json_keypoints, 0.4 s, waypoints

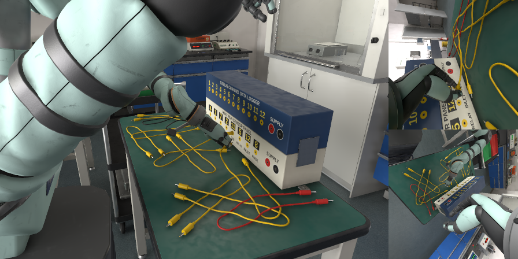R 499 -99 452, 46 -39 -80, 0 90 -44, 8, tips 13 25 105, 13 54 105, 6 37 63. L 545 166 77, 58 30 -76, -48 87 -3, 1, tips 13 -30 104, 13 -50 105, 6 -38 53. Base. Camera 255 -554 458, 24 89 -39, 97 -26 -1
{"right": {"points": [444.6, -52.0, 548.5, 499.4, -111.1, 458.4, 499.3, -86.0, 446.2], "thumb": [12.9, 24.5, 104.7], "index": [12.7, 53.5, 105.5], "middle": [5.5, 36.6, 62.9]}, "left": {"points": [475.6, 130.4, 168.5, 539.7, 175.3, 76.8, 550.1, 156.5, 77.4], "thumb": [13.5, -29.7, 104.1], "index": [13.1, -49.6, 105.3], "middle": [5.5, -38.0, 53.2]}, "base": [0.0, 0.0, 0.000]}

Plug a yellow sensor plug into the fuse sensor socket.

{"right": {"points": [444.7, -51.6, 548.4, 499.4, -110.7, 458.4, 499.4, -85.8, 446.2], "thumb": [13.0, 24.5, 104.7], "index": [13.0, 53.9, 105.8], "middle": [5.5, 37.3, 62.3]}, "left": {"points": [466.7, 170.5, 170.8, 540.8, 192.5, 78.4, 544.9, 172.9, 79.2], "thumb": [14.4, -44.7, 98.1], "index": [16.1, -34.6, 99.3], "middle": [5.5, -38.0, 52.2]}}
